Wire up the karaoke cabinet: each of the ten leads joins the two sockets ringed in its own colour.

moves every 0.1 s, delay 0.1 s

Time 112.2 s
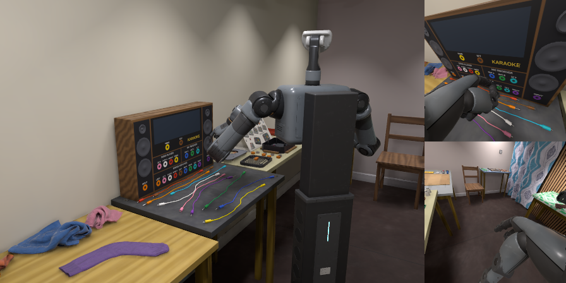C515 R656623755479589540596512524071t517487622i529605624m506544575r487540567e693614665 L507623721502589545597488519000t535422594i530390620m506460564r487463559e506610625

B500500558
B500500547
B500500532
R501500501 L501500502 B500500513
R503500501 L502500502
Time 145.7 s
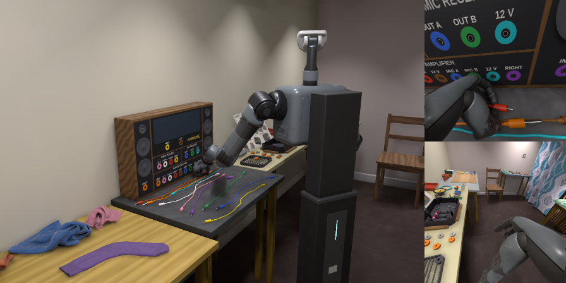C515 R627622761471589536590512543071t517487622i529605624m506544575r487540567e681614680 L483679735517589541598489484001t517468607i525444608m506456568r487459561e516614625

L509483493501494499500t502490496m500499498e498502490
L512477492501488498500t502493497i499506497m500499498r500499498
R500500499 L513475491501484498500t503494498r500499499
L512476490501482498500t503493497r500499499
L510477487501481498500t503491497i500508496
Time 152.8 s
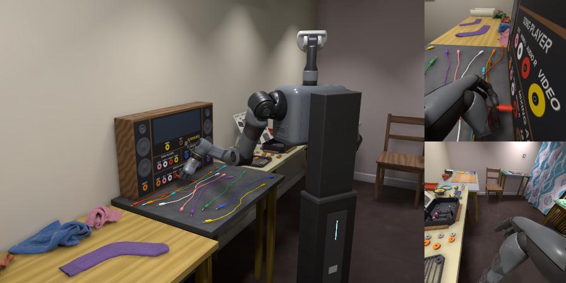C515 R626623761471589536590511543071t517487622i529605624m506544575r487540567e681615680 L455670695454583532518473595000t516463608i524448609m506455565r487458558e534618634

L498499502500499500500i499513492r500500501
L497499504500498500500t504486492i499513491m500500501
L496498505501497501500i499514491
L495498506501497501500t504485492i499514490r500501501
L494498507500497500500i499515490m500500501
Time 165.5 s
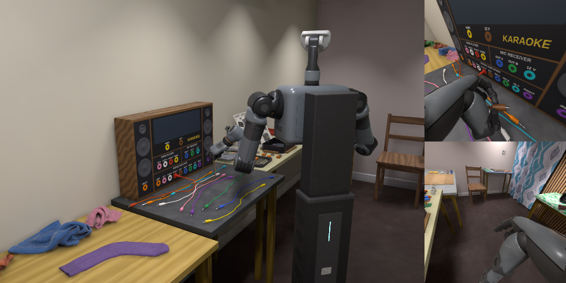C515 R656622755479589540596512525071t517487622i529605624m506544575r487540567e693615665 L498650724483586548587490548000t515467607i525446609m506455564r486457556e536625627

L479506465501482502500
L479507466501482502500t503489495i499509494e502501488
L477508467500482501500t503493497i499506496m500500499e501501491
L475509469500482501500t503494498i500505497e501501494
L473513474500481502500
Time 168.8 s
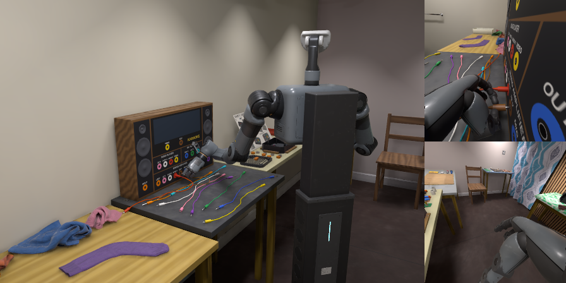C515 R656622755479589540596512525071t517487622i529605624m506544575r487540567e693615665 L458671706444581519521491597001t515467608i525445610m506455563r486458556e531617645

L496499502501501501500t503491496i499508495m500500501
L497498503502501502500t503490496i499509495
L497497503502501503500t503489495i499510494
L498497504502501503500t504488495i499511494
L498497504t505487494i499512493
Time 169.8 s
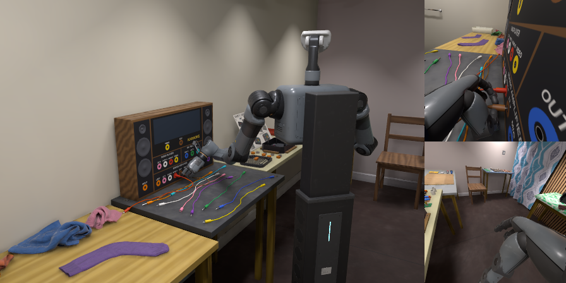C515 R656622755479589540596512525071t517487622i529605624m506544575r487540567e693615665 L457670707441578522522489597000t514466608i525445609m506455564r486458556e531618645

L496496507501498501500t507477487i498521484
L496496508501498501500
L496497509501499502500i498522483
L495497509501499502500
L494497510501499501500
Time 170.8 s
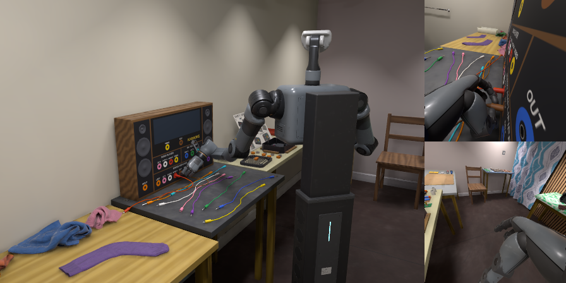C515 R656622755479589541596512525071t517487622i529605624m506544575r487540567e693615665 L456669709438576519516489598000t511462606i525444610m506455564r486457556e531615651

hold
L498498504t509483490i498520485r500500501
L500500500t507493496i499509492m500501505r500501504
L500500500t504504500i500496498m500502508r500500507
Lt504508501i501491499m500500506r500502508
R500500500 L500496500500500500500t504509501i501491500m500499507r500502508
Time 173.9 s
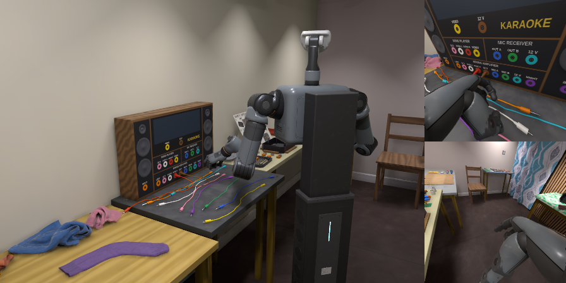C515 R656622755479589540596512525071t517487622i529605624m506544575r487540567e693615665 L500660718496586551599496516010t517472607i526435609m506456576r487460567e533625609

L498513519497518496500
L493514517497518497500
L489516514497517498500
L486516512497515499500
L486514510498508500500
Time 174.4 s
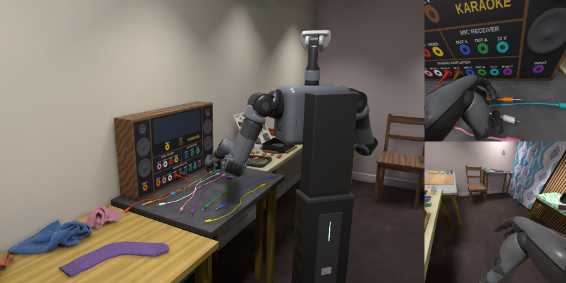C515 R656623755479589540596512525071t517487622i529605624m506544575r487540567e693615665 L499668728518589543598489482010t517472607i526435609m506456576r487460567e524622613

L488511508500502500500
L492508505
L495504503500500500500
hold
L499501500
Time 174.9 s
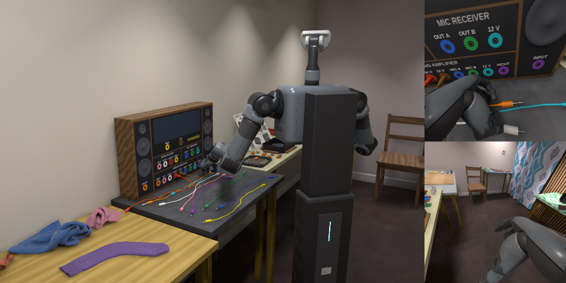C515 R656623755479589540596512525071t517487622i529605624m506544575r487540567e693615665 L494674732521589540596488475010t517472607i526435609m506456576r487460567e521620617

L499501500
hold
hold
L500501504
L499502508500501500500
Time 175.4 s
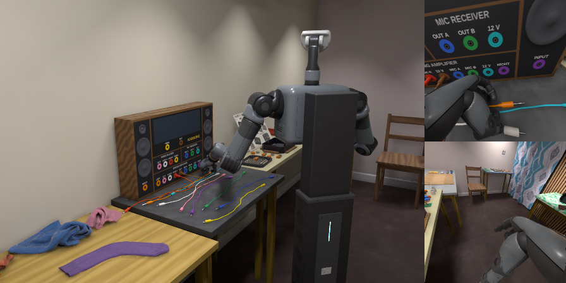C515 R656623755479589540596512525071t517487622i529605624m506544575r487540567e693615665 L493674732521589540596488475010t517472607i526435609m506456576r487460567e521620618

L499502511500502500500
L499503511500502500500
L499505509
L498508506500501500500
L496506505500502500500
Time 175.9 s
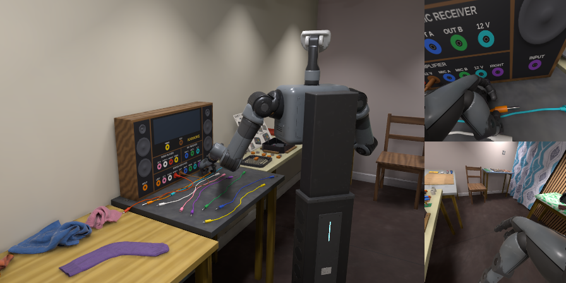C515 R656623755479589540596511525071t517487622i529605624m506544575r487540567e693615665 L492677737522589539595488472010t517472607i526435609m506456576r487460567e520620623

L493504505
L494505503500501500500e495497504
L496507502500501500500
L498505501
hold
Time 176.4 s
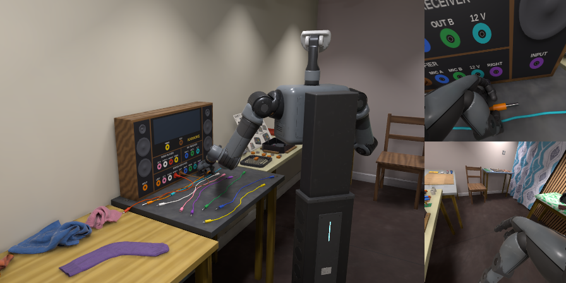C515 R656623755479589540596512525071t517487622i529605624m506544575r487540567e693615665 L490680739523589539595488470010t517472607i526436608m506456576r487460567e519619626

L500503499500500500500i500500501
Lt500498501i500502501
Lt500496500i500504500
Li500505500
Li499505500
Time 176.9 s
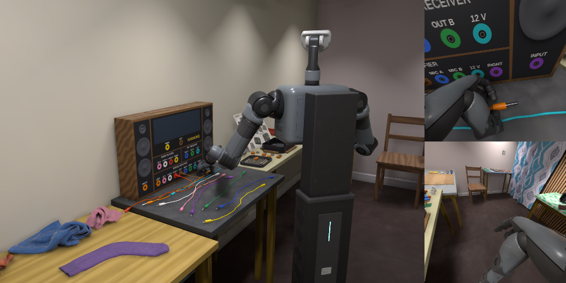C515 R656622755479589540596512525071t517487622i529605624m506544575r487540567e693615665 L490680739523589539595489470007t518470607i525438609m506456576r487460567e519619626

Li499504500
Lt499498500i499505500
Lt499502500i500502500
Lt500499500i500502499m500501499r500500499
Lt500496499i500504498m500501497r500500497
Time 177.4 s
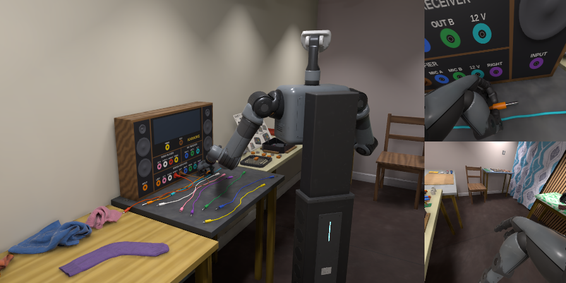C515 R656622755479589540596512525071t517487622i529605624m506544575r487540567e693615665 L490680740523589539595489470003t518469607i525443609m506456576r487460567e519619626

Lt500493498i499505497
Lm500500497r500500497
Li500505497m500500497r500500497
Lm500500497r500500497
Lm500500497r500500497
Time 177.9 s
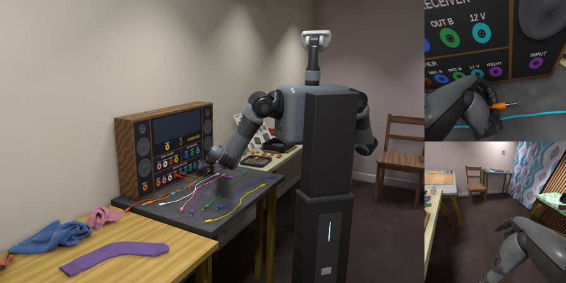C515 R656623755479589540596512525071t517487622i529605624m506544575r487540567e693615665 L490680740524589539595488470001t518468606i525444608m506456571r487460562e519619626

Lm500500497r500500497
L500501499t500493498i499506497m500500497
L501497497t501489496i499509495m500500497r500499498
L503490496i499510495m500500497r500499498
L509477494500496500500t502493498i500507497
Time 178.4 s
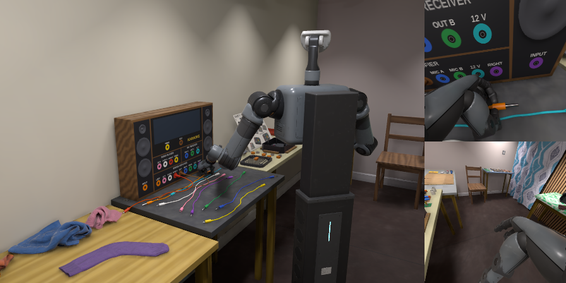C515 R656623755479589540596511525071t517487622i529605624m506544575r487540567e693615665 L490679739524589539595488470000t516467606i525445608m506456566r487459559e519619625

L513467492500491500500t502496499i500505498m500499498r500499498
L516460488499486499500t502495499
L515456484499482499500t502493498i500507497m500499499r500499499e510505494
L510458477499481499500t502491497i499508496
L503462470499481499500t502490496i499509495
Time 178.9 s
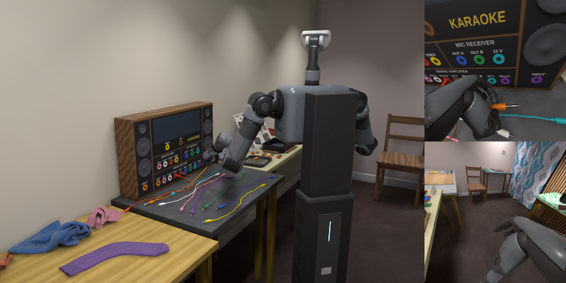C515 R656623755479589540596512525071t517487622i529605624m506544575r487540567e693615665 L497659732515589543599487493001t516467607i525445609m506455564r486458556e523621621

L493473462499481498500t502489495i499510494
L484484457500481498500t503488495i499511493
L478495455500481499500e506502475
L474502456499481499500t504489495e504501476
L473504457499481498500
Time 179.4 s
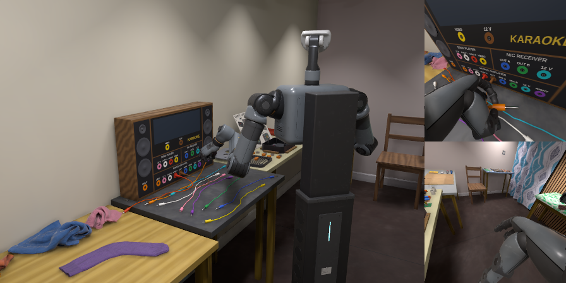C515 R656623755479589540596512525071t517487622i529605624m506544575r487540567e693615665 L491649713502589545596485525000t515466607i525445609m506455564r486457556e528623610

L473505457500481498500
L473505457500481499500
L474505457499482499500
L474505458499482499500t504490496i499510495e505498485
L473505459500481499500t503494498i499507497e504498487
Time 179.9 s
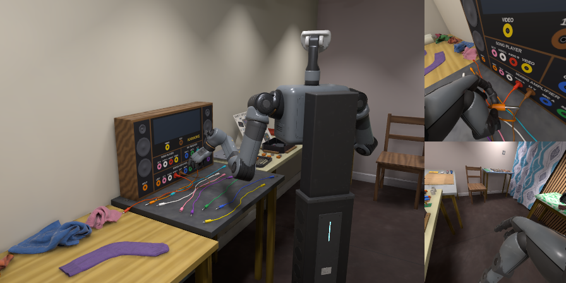C515 R656622755479589540596512525071t517487622i529605624m506544575r487540567e693615665 L475651686488589543578482559000t515466607i525445609m506455564r486457556e533624600

L473505458500481499500t503495498i500505497e505499489
L473507458500481499500e505500492
L471508461500482499500e503500495
L469511464500482499500e499500501
L466519476500481499500e494501511
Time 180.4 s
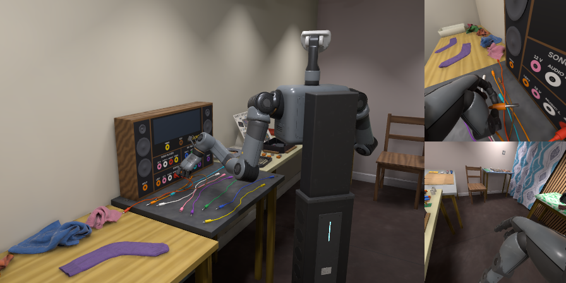C515 R656623755479589540596512525071t517487622i529605624m506544575r487540567e693615665 L461654665476589538555480581001t516467608i525445609m506455564r486457556e535623594

L465526488500481499500e488501522
L469527503500485500500t502493497i500507496e485501528
L475524512501488500500t502492497i499508496e484500530
L482516513500493500500t502491496i499509495
L487509510t502490496
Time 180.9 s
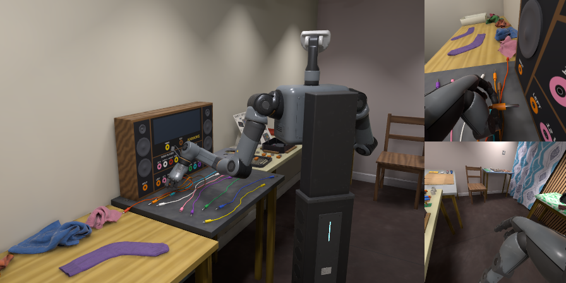C515 R656623755479589540596511525071t517487622i529605624m506544575r487540567e693615665 L442668660467590530526478594001t516467607i525445609m506455564r486457556e529623606

L493504505t503489495i499510494
L496500502t502492497i499507496
L498499502t502495498i499505497
L499500501
hold
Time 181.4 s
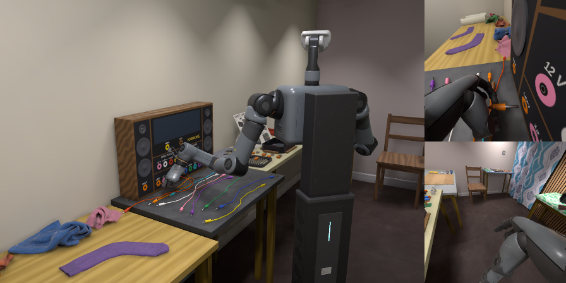C515 R656622755479589540596511525071t517487622i529605624m506544575r487540567e693615665 L439670663467590529525479594001t516467607i525445609m506455564r486457556e526623611

L500500500
hold
hold
L497501502502498502500
L495502504503496504500
L495501504502497503500
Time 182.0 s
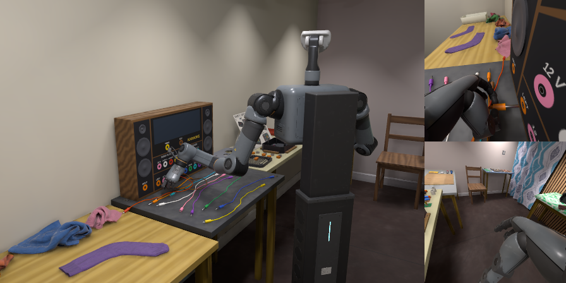C515 R656623755479589540596512525071t517487622i529605624m506544575r487540567e693615665 L438670663464588530524478594001t516467607i525445609m506455564r486457556e526623611

L496500504
L496500503
L497500502
L497499501
L498498501
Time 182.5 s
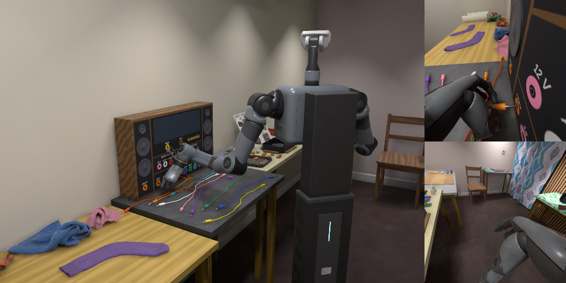C515 R656623755479589540596512525071t517487622i529605624m506544575r487540567e693615665 L436671665462588530523477595001t516467607i525445609m506455564r486457556e525622613

L498498501
L498497501
hold
L500499500
hold
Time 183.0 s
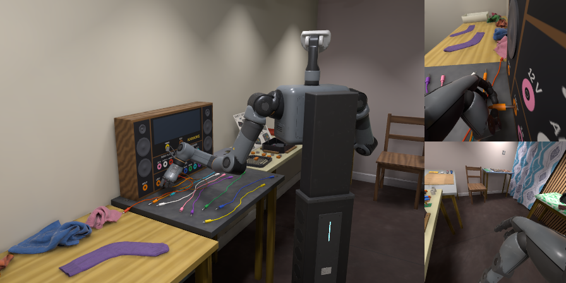C515 R656623755479589540596511525071t517487622i529605624m506544575r487540567e693615665 L435670666462588530523477595001t516467607i525445609m506455564r486457556e524622614

hold
L497500502503498504500t502491497i499508496
L495500505507496509500t502489495i499510494
L494500507507496510500t503488495i499511493
L492500508506497509500t505487494i499513492
L491501508t505484493i499515490
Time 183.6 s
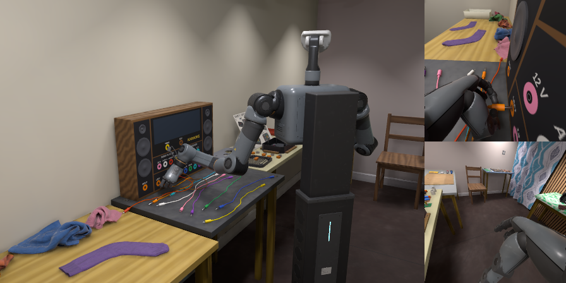C515 R656622755479589540596512525071t517487622i529605624m506544575r487540567e693615665 L433669667452581534521473594000t514466607i525445609m506455564r486457556e526623613

L491500507501499502500t506482491i499517488
L490498508501500501500t506481491i498519487
L489499509t507480489i498521485
L490500508
hold
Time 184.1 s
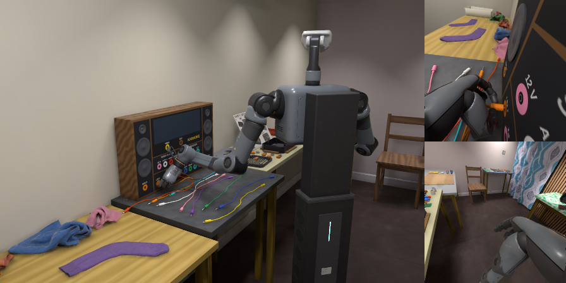C515 R656622755479589541596512525071t517487622i529605624m506544575r487540567e693615665 L430670669448578535520471593000t512464606i525445609m506455563r486457556e524622616

hold
hold
hold
L498500502t508481490
L500500500t507487494i499515490m500501502r500501502
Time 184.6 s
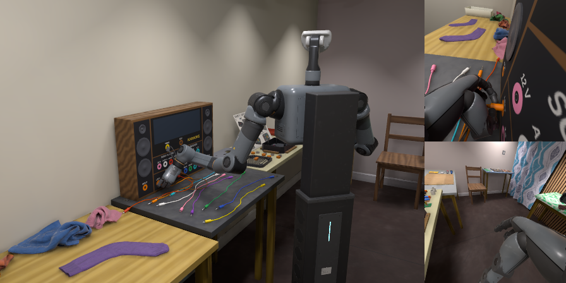C515 R656622755479589540596512525071t517487622i529605624m506544575r487540567e693615665 L430670669448578535520471594000t512464606i525445609m506455563r486457556e524622616

L500500500t505498499i500502496m500500506r500501505
Lt504507501i501492499m500502509r500502509
L499498500t504508502i501491500m500501509r500501509
R499500500 L499496498t504508502i501491501m500499508r500501507
L502493497t501504501i500496501m500498507r500500505
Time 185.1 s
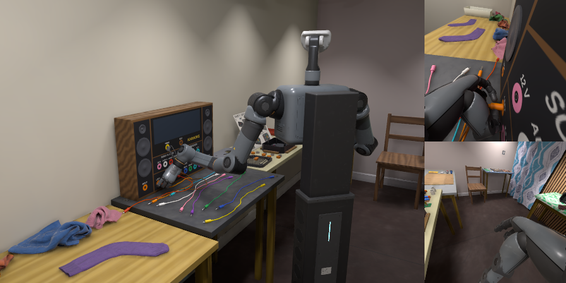C515 R656623755479589540596512525071t517487622i529605624m506544575r487540567e693615665 L430669670448577536521471593005t516469607i525438608m506457571r487460565e524622616

L505490495t500501500i500499500
L512484494499502500500i500501500m500500499r500500501e505501487
L518478493498504500500r500500498e507502482
R501500500 L525472492497507500500i500501500e511503478
L530469491496511500500r500500498e514502474
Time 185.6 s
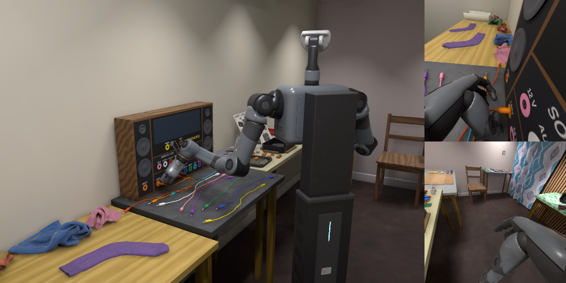C515 R656623755479589540596511525071t517487622i529605624m506544575r487540567e693615665 L436660666450578537525473593011t517473608i526435609m506456576r487460568e527623610

L532469491496512500500e514501473
R501500499 L533469491496512500500e513499474
L534469491495512500500e511498475
L534469491495512500500e510496476
L533470491496512500500e509496477
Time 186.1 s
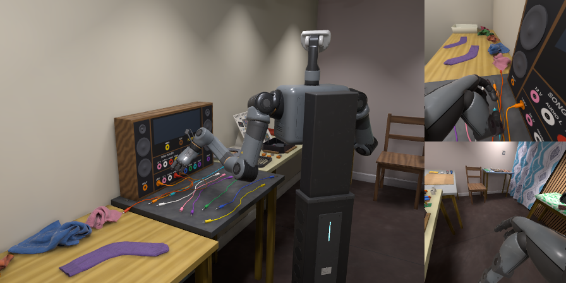C515 R656623755479589540596511525071t517487622i529605624m506544575r487540567e693615665 L453644662457581540543479588010t517473608i526435609m506456575r487460567e535623595

L531471492496512500500e508495478
L526475493496510501500e505495482
L521480494497508501500e503495486
L515486496498506500500
L509491498499504500500
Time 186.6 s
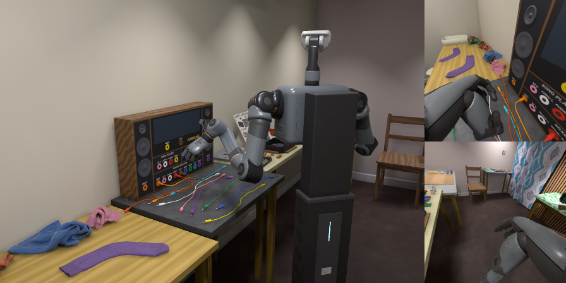C515 R656623755479589540596511525071t517487622i529605624m506544575r487540567e693615665 L469629658464583542560486579010t517473608i526435609m506456575r487460567e538620584

L505496499
L502498499
hold
L500500500
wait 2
B500500502
B500500507
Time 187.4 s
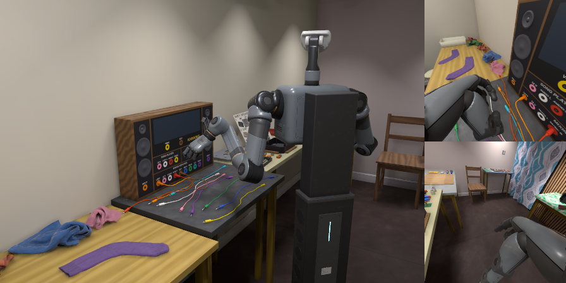C515 R656623755479589540596511525071t517487622i529605624m506544575r487540567e693615665 L471626657466584543563487577010t517473608i526435609m506456575r487460567e539620583

B500500515
B500500524
R499499500 L499500499 B500500532
R498499500 B500500538
B500500544
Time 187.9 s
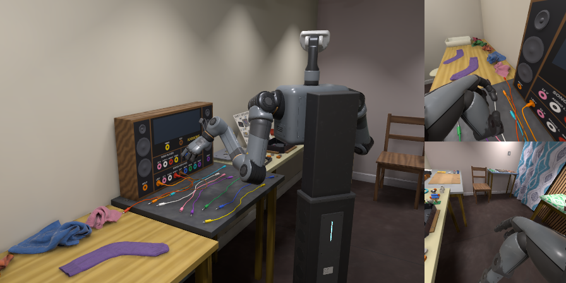C515 R646623758476589539594512531071t517487622i529605624m506544575r487540567e689615671 L469626648463584540558487581010t517473608i526435609m506456575r487460567e541620578

B500500549
L500500499 B500500555
R499500500 B500500561
R499500500 B500500567
B500500571
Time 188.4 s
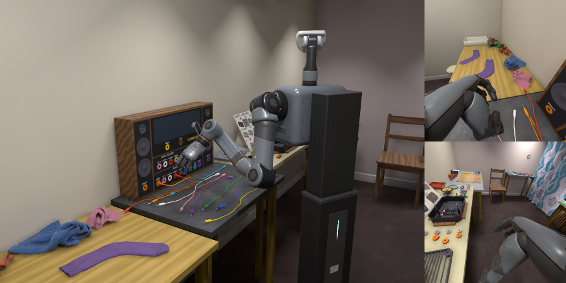C515 R620622762470589534588512547071t517487622i529605624m506544575r487540567e675615685 L464626623457584533543487589010t517473608i526435609m506456575r487460567e549620565

B500500574
L500500499 B500500577
B500500580
B500500582
B500500583
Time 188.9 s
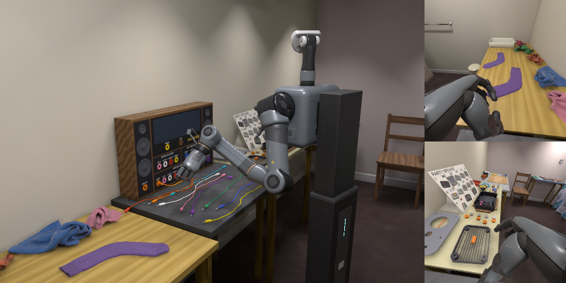C515 R572623757461589523569512571071t517487622i529605624m506544575r487540567e651615700 L467626577448584518513487598010t517473608i526435609m506456575r487460567e564620549

B500500584
B500500583
B500500580
R500500500 B500500579
B500500576
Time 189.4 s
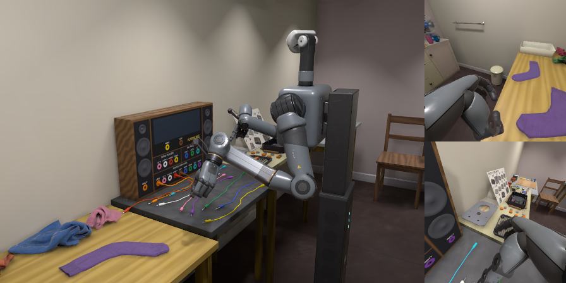C515 R528623737456589510543511589071t517487622i529605624m506544575r487540567e620615708 L484626533445584502482486597010t517473608i526435609m506456575r487460567e585620538

B500500573
B500500569
B500500564
B500500559
L500500501 B500500553
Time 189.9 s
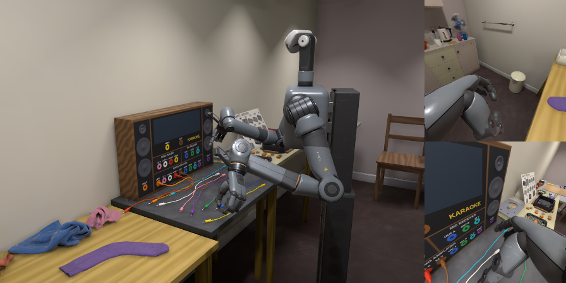C515 R496623710455589498517511598071t517487622i529605624m506544575r487540567e593615707 L509626502447584487456486589010t517473608i526435609m506456575r487460567e605620533

R501500501 B500500547
B500500540
B500500533
B500500526
L499499501 B500500519
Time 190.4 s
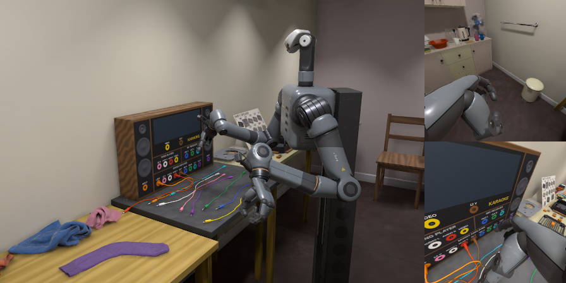C515 R481623691456589490501511599071t517487622i529605624m506544575r487540567e576615703 L528627487450584478442486581010t517473608i526435609m506456575r487460567e618620533

R500500501 B500500511
R501500502 L499500501
hold
hold
hold
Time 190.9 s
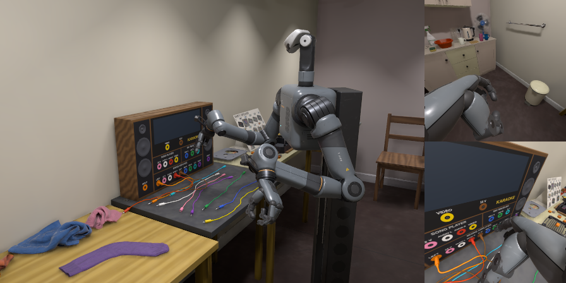C515 R478623684456589488496511599071t517487622i529605624m506544575r487540567e573615701 L534626483451584476438486578010t517473608i526435609m506456575r487460567e621620534

hold
R500501499i500499501
R498504496500497500500t500506502i499489502
R496509492500494500500t500511502i498483500
R493516487500491500500t500512501
